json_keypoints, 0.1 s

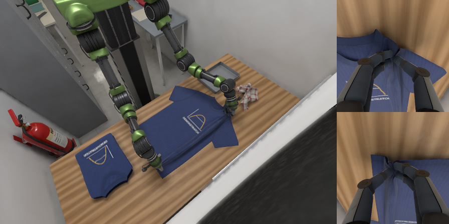R 734 -310 55, 4 0 -100, -99 -12 -4, 0, tips 0 -7 145, 12 9 146, -12 11 146. L 741 299 55, 4 0 -100, 99 -15 4, 1, tips 0 10 145, 12 -8 147, -12 -7 146. Base. Camera 996 -322 1049, -46 26 -85, 60 80 -8
{"right": {"points": [728.7, -309.4, 174.8, 743.8, -308.7, 55.4, 724.0, -311.2, 54.5], "thumb": [0.0, -7.0, 144.9], "index": [11.5, 9.3, 146.1], "middle": [-11.5, 10.6, 146.2]}, "left": {"points": [736.1, 299.4, 175.2, 751.1, 297.9, 55.7, 730.8, 301.0, 54.9], "thumb": [0.0, 10.1, 145.1], "index": [11.5, -8.1, 146.7], "middle": [-11.5, -7.2, 146.2]}, "base": [0.0, 0.0, 0.000]}

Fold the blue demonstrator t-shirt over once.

{"right": {"points": [730.1, -313.4, 206.6, 749.2, -312.7, 87.7, 729.4, -315.2, 86.2], "thumb": [0.0, 21.7, 126.8], "index": [11.5, -12.9, 134.1], "middle": [-11.5, -12.7, 134.6]}, "left": {"points": [737.5, 297.4, 207.0, 756.3, 295.9, 88.1, 736.6, 299.0, 86.6], "thumb": [0.0, -19.4, 127.4], "index": [11.5, 16.6, 133.9], "middle": [-11.5, 14.9, 134.7]}, "base": [0.0, -0.1, 0.000]}
